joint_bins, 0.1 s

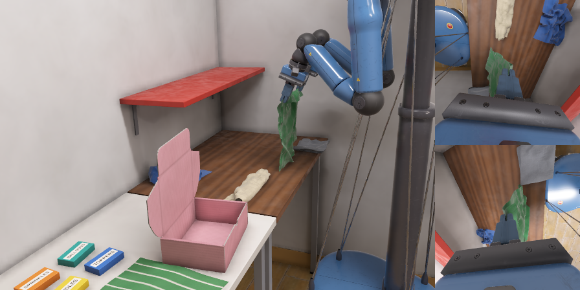R joints -26 -16 145 -10 -109 -69, 346 -128 311, 37 0 -93, -93 0 -37, 2. L joints -29 -15 145 -11 -110 -67, 345 114 312, 37 0 -93, 93 0 37, 2. Torso joints 841. Base. Camera -96 1639 642, 42 -86 -31, -91 -42 -5

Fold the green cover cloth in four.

129 129 128 128 127 127 7 129 129 128 128 128 127 0 128 128 128 128
